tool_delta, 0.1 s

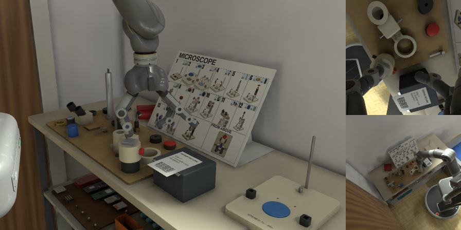R -63 350 880, 3 100 1, 96 -3 28, 64, tips 0 -54 176, 30 122 160, 0 33 162, -30 122 160. Base. Camera 473, 0 34 94, 100 -1 0

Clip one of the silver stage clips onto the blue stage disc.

R505524512500499527482t500512491i500504497m500491498r500504497
